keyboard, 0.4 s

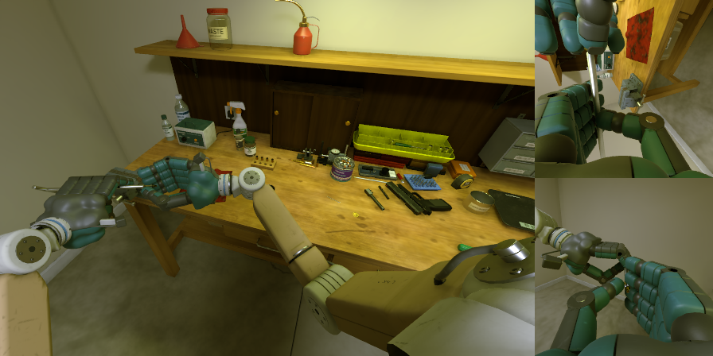R -305 405 435, -100 0 -7, -6 -13 99, 0, tips 0 -13 180, 43 13 184, 14 13 184, -14 13 184, -43 13 184. L -425 445 425, -6 46 89, 3 89 -46, 0, tips 0 -29 148, 43 -48 185, 14 -48 185, -14 -48 185, -43 -48 185. Camera 694, 0 65 76, 100 0 0

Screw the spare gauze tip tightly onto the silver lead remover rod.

R> r5 w2 k46 l3 x1 thumb 0 1 0 index 0 -3 -1 middle 0 -3 -1 ring 0 -3 -1 little 0 -3 -1
